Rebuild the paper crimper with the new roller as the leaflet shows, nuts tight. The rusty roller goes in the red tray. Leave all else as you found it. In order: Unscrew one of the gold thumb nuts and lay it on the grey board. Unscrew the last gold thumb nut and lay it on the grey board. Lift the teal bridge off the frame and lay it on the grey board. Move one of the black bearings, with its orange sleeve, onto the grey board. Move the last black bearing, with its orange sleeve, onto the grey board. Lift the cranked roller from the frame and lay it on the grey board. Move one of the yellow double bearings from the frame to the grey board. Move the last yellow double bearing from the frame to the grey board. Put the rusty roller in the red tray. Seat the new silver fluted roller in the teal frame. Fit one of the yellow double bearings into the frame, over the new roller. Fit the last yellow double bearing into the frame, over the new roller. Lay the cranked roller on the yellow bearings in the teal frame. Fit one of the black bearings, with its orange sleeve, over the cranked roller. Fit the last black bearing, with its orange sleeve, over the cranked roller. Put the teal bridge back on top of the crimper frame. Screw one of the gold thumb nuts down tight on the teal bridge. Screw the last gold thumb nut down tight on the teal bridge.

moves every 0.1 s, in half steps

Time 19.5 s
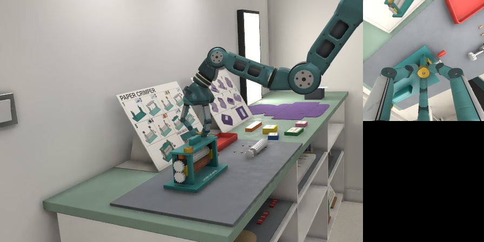C511 R515567555500600500600500495025t500479652i518510652m483510652e593527533

R500502500500414498500m512493494
R500500500500392500500t500504499i492495496m507496497
R500500500498386502500t500504498
R500500500498384500500t500505498i490494495m508495496
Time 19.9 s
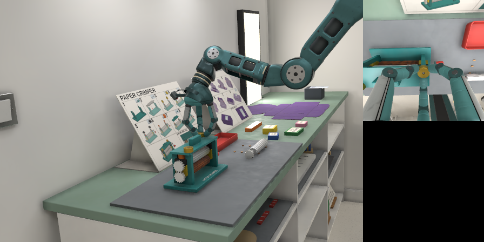C511 R515567555500600501581499559023t500480651i518510652m484509651e588522538

R500500500498384500500t500506497i489494494m510494495
R498500502500386500500t500507497i488493494
R498500500498394500500t500505498i491495496m508496496
R500498500498430500500t500502499i497498499m503498499
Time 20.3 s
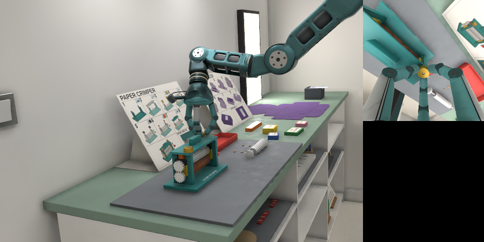C511 R515567555500600500514500599022t500480651i517510651m484509651e577510544

R500500500500478500500t500499500i501500500m499500500
R500500500502540500500i501501500
R500500500502586500500t500499500
R500500500500612500500
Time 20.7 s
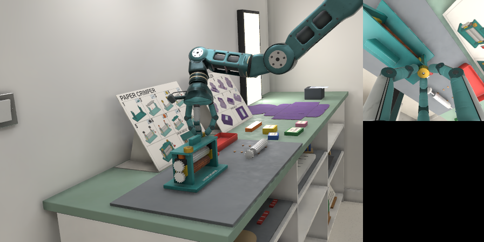C511 R515567555500600501531499595026t500478651i519511652m482510652e580514543

R500500500500616500500
R498500498500616502500
R500500498500614502500t500501500
R500500500500614500500
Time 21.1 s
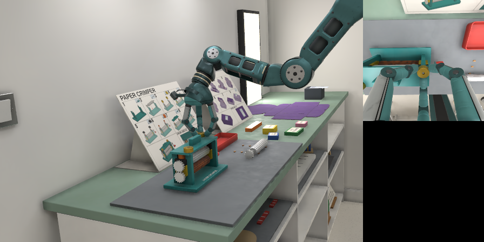C511 R515567555500600500591500542027t500478651i519511652m482510652e590524537

R498500498500606500500t500500501i499500501m498501501
R498500498502570502500i499499500m501500500
R500500500502518500500t500504499i494496498m506496498
R502502500500458498500t500508496i488493494m512493494
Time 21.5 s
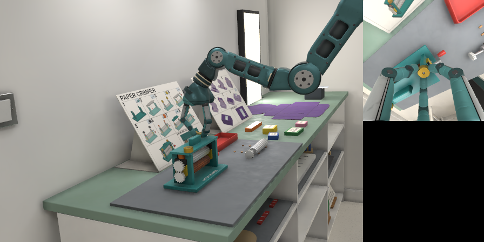C511 R515567555500600500600500494026t500479652i518511652m482510652e593527533

R500502500500414500500t500507497i489494495m511494495
R500500500500390500500t500505498i493496497m507496497
R500500500500386500500t500506498i492495496m508495496
R500500500498386500500t500507497i490494495m509494495
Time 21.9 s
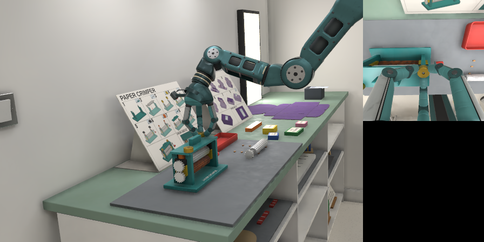C511 R515567555500600501581499559023t500479651i517510652m483510651e588522538

R500500500498386500500t500508496i489493494m511494494
R498500502498386500500t500508497m511494495
R498500500498394500500t500506498i492495496m508495497
R500498500498430500500t500502499i497498499m503498499
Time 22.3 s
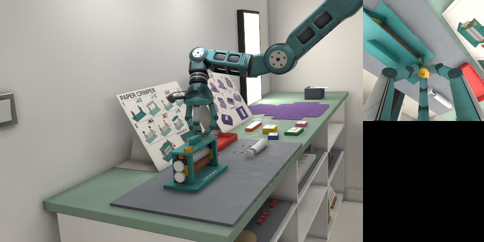C511 R515567555500600500514500599023t500480651i517510651m483510651e577510545

R500500500500478500500t500499500i501500500m499500500
R500500500502538500500t500499500i501501500
R500500500502586500500
R500500498500612500500
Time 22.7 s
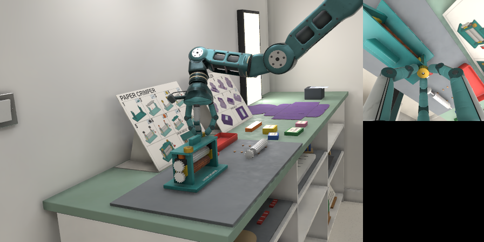C511 R515567555500600501531499595026t500478651i518511652m482511652e580514544

R500500498500616500500
R500500500500614502500
R500500500500614502500
R500500498500616500500
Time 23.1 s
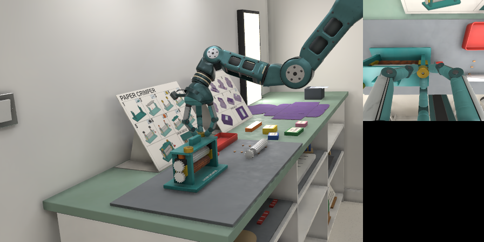C511 R515567555500600500591500542026t500478652i518511652m482510651e590524537

R498500498500608500500
R498500498502570502500
R498500500502528502500m501499499
hold
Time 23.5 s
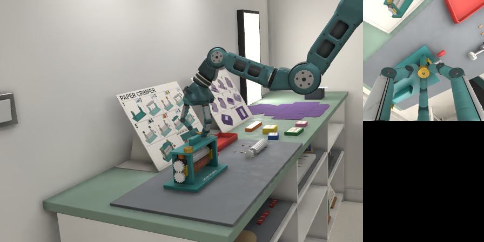C511 R515567555499600500600501492026t500478651i519511652m482510651e593527532

hold
R500500500500498498500t500500501i501501501m498501501
R500500500500490498500i499499500m500500501
R500500500500452500500t500503499i494497498m505497499
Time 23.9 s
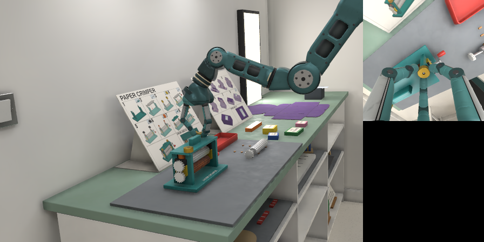C511 R515567555500600500600500498027t500478652i519511652m481511652e592526533

R502502500500414500500t500508497i488493495m511494496
R500500500500392500500t500510496i487492494m513493494
R500500502498386500500
R500500502498386500500
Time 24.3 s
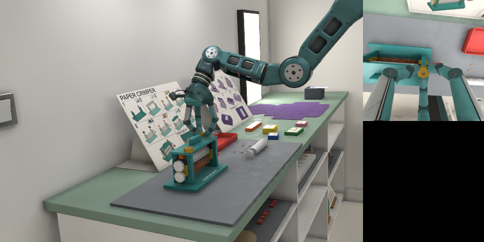C511 R515567555500600500574500567022t500480651i517510651m483510651e588522538

R500500500498386500500
R500500500500386500500
R498498500498394500500t500506498i491495496m509495496
R498498500498430500500t500502499i497498499m503498499
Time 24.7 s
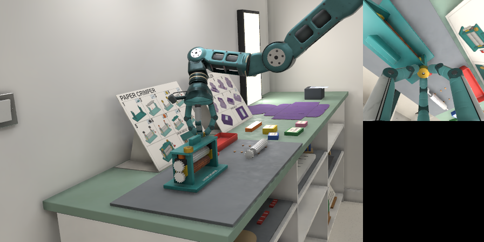C511 R515567555500600500514500599022t500480652i517510651m483510651e578511544

R500500500500478500500t500499500i501500500m499500500
R500500500502538500500t500499500i501501500
R500500500500586500500t500499500i501501500m499501500
R500500500500612500500
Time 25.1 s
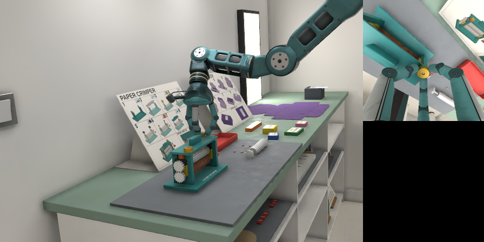C511 R515567555500600500540500592027t500478652i519511652m482511652e580513544

R500500500500616500500
R500500498500616500500t500500499
R500500498500616502500
R500500498502616500500
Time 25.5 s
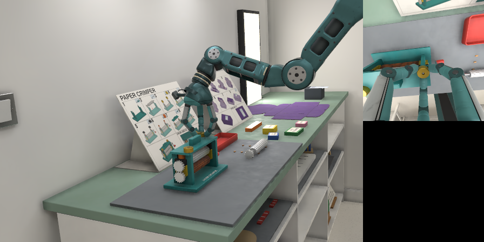C511 R515567555500600500595500532027t500478651i519511652m481511652e590524537

R500500498502606500500t500501501i499499500m502499500
R498500498500568502500t500500501m502499499
R500500500500518502500t500504499i493496497m507496497
R502502500500458500500t500507497i489493495m511494495
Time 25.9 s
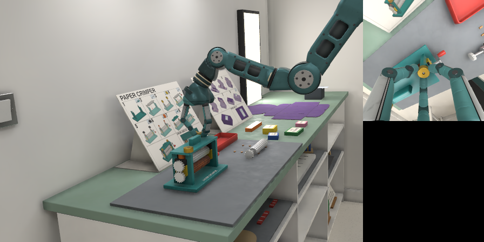C511 R515567555500600500600500497024t500479652i518510652m483510651e593527533

R500502500500412498500t500503498i493496497m506497497
R500500500500390498500t500504498i493496497m506496497
R500500500500386500500t500505498i492495496m507496497
R500500500498386502500t500506497i490494495m509495496
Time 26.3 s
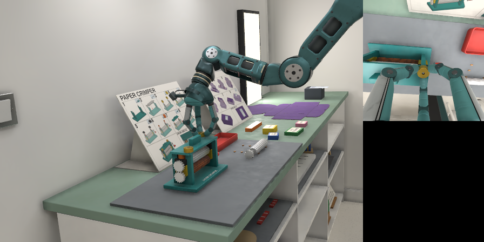C511 R515567555500600501574499567023t500479651i517510651m484509651e588522538

R498500500498386500500t500507497i489494494m510494495
R498500500498386500500t500507497i488493494
R498500500500394500500t500505498i491495496m508495496
R498498500498428500500t500502499i497498499m503498499
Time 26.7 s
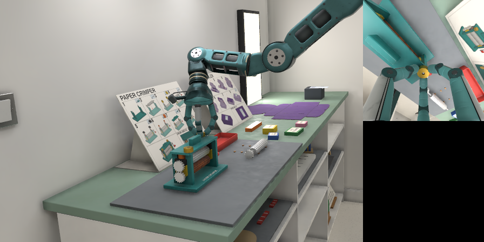C511 R515567555500600500507500600023t500480651i517510651m484509651e578511544

R498498498500478500500t500499500i501500500m499500500
R500500500500540500500
R500500500502588500500
R500500500500610500500
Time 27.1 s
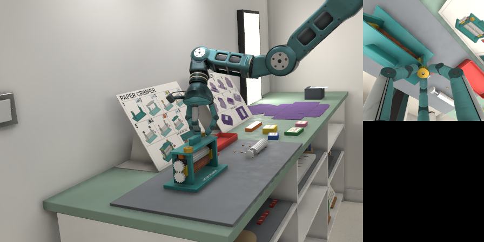C511 R515567555500600501540499591026t500478651i518510651m482510651e580513544

R500500498500616502500
R500500498500616502500
R500500498500616500500m502499499
R500500500500616500500
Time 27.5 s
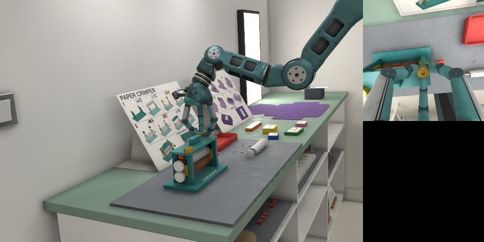C511 R515567555501600500595500533026t500478651i518511651m482510651e590524537

R498502498502606500500t500498501i501500500m500500501
R498500498502568502500t500502500i496497499m504498499
R498500500502518502500t500506498i491495496m509495496
R502502500500458498500t500509497i487493494m512493494
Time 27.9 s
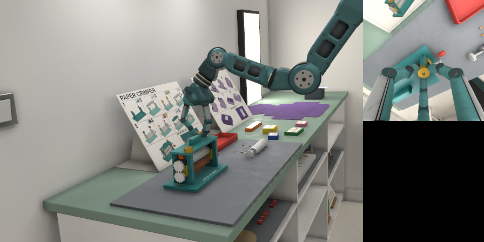C511 R515567555500600500600500497023t500480651i517510651m483510651e593527532

R500500500500414498500t500505498i490494495m510495495
R500500500500390500500t500503499i493496497m507496497
R500500500498386500500t500504498i492495496m508495496
R500500502498386500500t500505498i490494495m510494495
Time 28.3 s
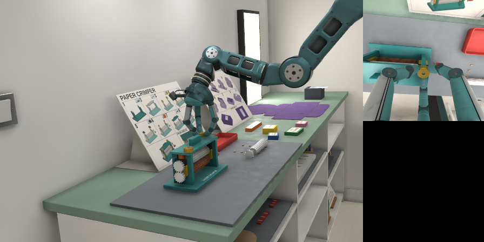C511 R515567555500600501574499567023t500480651i517510651m483510651e588522538

R500500500498386500500t500506497i489494494m511494494
R500500500498386500500
R498500500498394500500t500505498i492495496m508495496
R498498500500430500500t500501500i497498499m503498499
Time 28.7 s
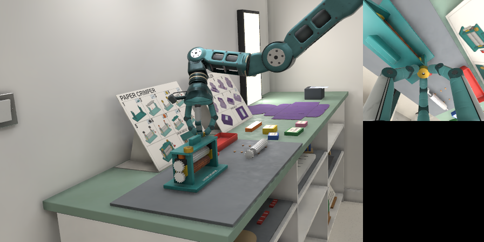C511 R515567555500600500507500600023t500480651i517510651m483510651e577511544

R500498500500478500500t500499500i501500500m499500500
R500500500500538500500t500499500
R500500500500586500500
R500500500500610500500
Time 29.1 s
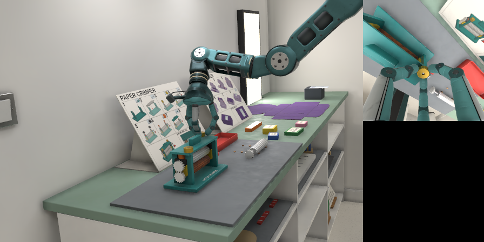C511 R515567555500600500540500591026t500478651i518511651m482511651e580513544

R500500500500616500500
R500500498500616500500
R500500498500616500500t500501500
R500500498502614500500
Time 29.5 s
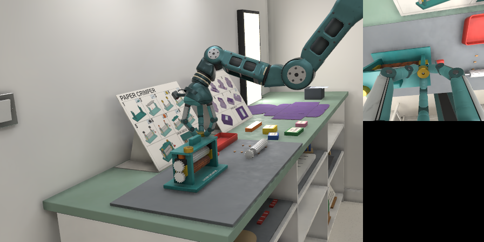C511 R515567555501600500591499542026t500478651i518510651m482511651e590524537

R500500498502606500500
R498500498502570502500
hold
hold
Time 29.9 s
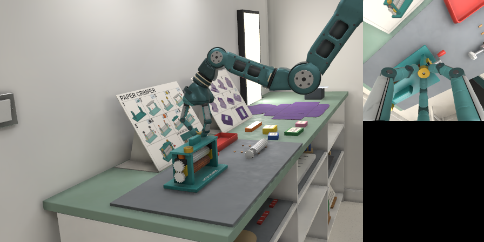C511 R515567555500600500600500492026t500479651i519511651m482511651e593527532

hold
Rt500499501i502501501m498501501
R502500500500490500500t500501500i497498499m503498499
R502500500500452500500t500506498i492495496m509495496
